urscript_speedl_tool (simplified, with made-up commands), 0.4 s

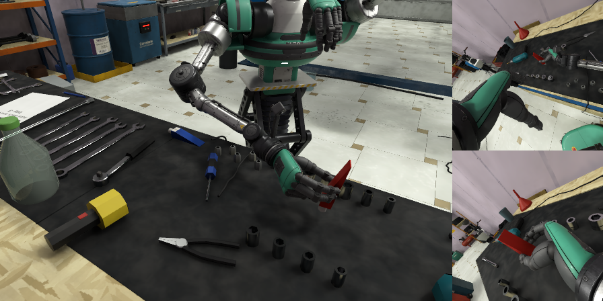R 231 408 509, 92 26 -29, -30 0 -96, 26, tips 15 27 124, 23 68 125, 6 67 125, -10 43 56, -22 42 51. L 232 177 839, 0 100 0, -22 0 98, 96, tips 15 12 123, 21 -106 124, 4 -106 125, -13 -107 122, -28 -104 102. Camera 508, 0 53 85, 100 -1 0

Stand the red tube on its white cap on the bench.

right: speedl(in_tool([-0.021, 0.022, 0.001, 0.19, 0.34, -0.03]), a=5)
right: rq_move(224)
right: set_thumb([0.000, 0.000, 0.000])
right: set_index([0.000, 0.000, 0.000])
right: set_middle([0.000, 0.000, 0.000])
right: set_ring([0.000, 0.000, 0.000])
right: set_little([0.000, 0.000, 0.000])
left: speedl(in_tool([0.000, 0.000, 0.000, 0.00, 0.00, 0.00]), a=5)
left: rq_move(0)
left: set_thumb([0.000, 0.000, 0.000])
left: set_index([0.000, 0.000, 0.000])
left: set_middle([0.000, 0.000, 0.000])
left: set_ring([0.000, 0.000, 0.000])
left: set_little([0.000, 0.000, 0.000])
